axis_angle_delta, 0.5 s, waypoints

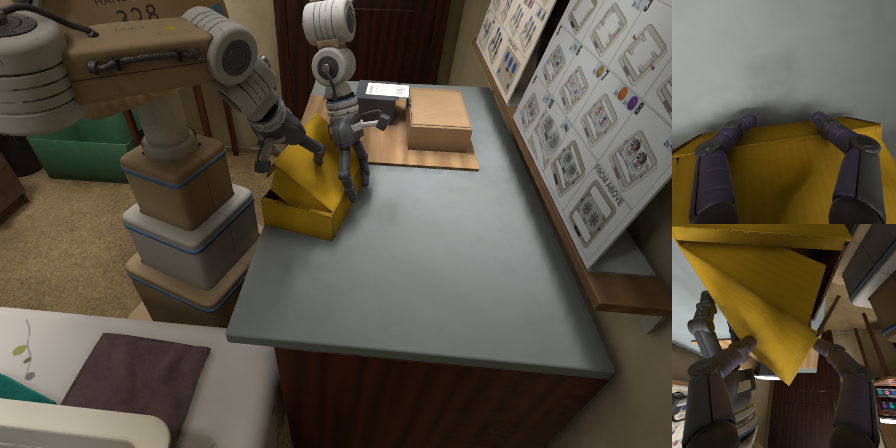R 378 -25 122, -3 56 -82, -99 -10 -4, 66, tips 0 -40 146, 0 42 146. L 486 27 51, 33 -18 -93, 7 -97 22, 64, tips 0 41 146, 0 -40 147. Base. Camera 727 -579 535, -32 67 -67, 90 44 1

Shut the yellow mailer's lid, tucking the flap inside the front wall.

right position: 0.8 0.1 -2.0; rotation: 0.08 -0.99 -0.06 4.1; gripper: 5.2; thumb: 0.0 0.1 0.1; index: 0.0 -0.5 0.0
left position: -0.1 0.0 -0.1; rotation: -0.58 0.34 0.74 0.6; gripper: 6.3; thumb: 0.0 0.0 0.1; index: 0.0 0.0 0.0
base: 0.0 0.0 0.0
